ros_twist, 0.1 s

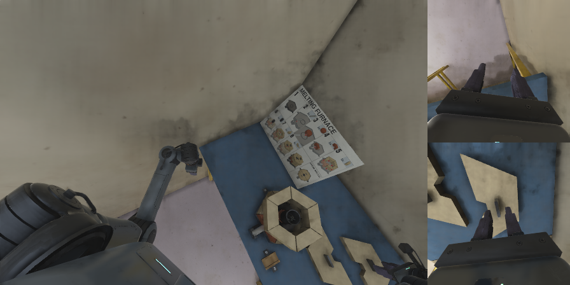R 442 -610 77, 0 0 -100, 79 -61 0, 30. L 342 250 32, 0 0 -100, 86 50 0, 57. Base. Camera 209 35 858, 34 24 -91, 58 -81 0

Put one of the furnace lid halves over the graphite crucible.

right_twist: {linear: {x: -0.001, y: -0.007, z: -0.105}, angular: {x: -0.01, y: -0.01, z: 0.06}}
right_gripper: {position: 0.030}
left_twist: {linear: {x: 0.000, y: 0.000, z: 0.000}, angular: {x: 0.00, y: 0.00, z: 0.00}}
left_gripper: {position: 0.057}
cmd_vel: {linear: {x: 0.000, y: 0.000}, angular: {z: 0.00}}
